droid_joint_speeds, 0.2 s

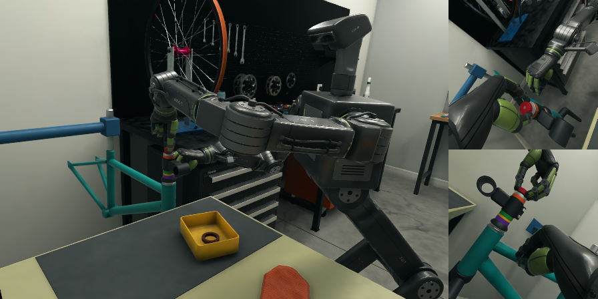R joints 14 31 -28 117 -164 29 -160, 526 -93 18, 62 36 -70, 61 33 72, 0, tips 14 41 124, 21 51 126, 4 50 125, -12 51 122, -28 53 109. L joints 97 23 -84 77 110 -67 -28, 525 -4 145, 1 0 -100, -16 99 0, 19, tips 17 -30 124, 25 -63 125, 7 -64 125, -10 -43 56, -22 -42 51. Torso joints 348. Base. Camera 414 896 414, -6 -96 -28, -100 4 6

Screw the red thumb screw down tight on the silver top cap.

[0.01, 0.00, 0.00, 0.01, 0.01, 0.02, 0.00, 1.00, 0.000, 0.000, 0.000, 0.000, 0.000, 0.000, 0.000, 0.000, 0.000, 0.000, 0.000, 0.000, 0.000, 0.000, 0.000, -0.09, -0.62, 0.23, -1.29, 0.68, -1.21, -2.29, 0.96, 0.000, 0.000, 0.000, 0.000, 0.000, 0.000, 0.000, 0.000, 0.000, 0.000, 0.000, 0.000, 0.000, 0.000, 0.000, -0.006, 0.000, 0.000, 0.00]
